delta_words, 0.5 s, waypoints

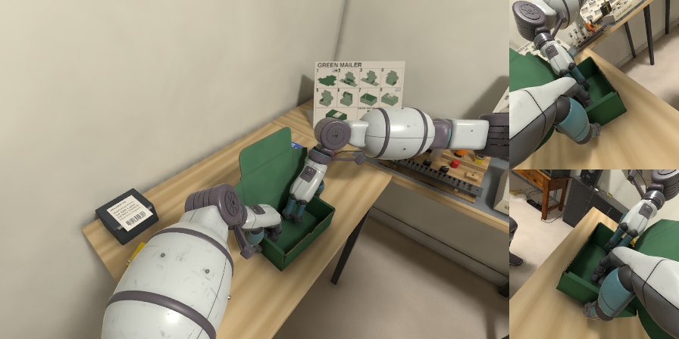R 154 591 507, 6 100 6, -73 9 -68, 51, tips 21 19 153, 30 90 153, 6 91 154. L 22 583 385, 0 100 1, -74 1 -67, 15, tips 21 -42 151, 29 -77 153, 6 -78 153. Base. Camera 615, 0 64 77, 100 0 0

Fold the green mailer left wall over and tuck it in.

R down 8 tipaway 1 tipright 1 close 16t500510499i500500501m500499500 L left 1 up 1 away 1 close 15t503481494i500513496m501507499 B500500500
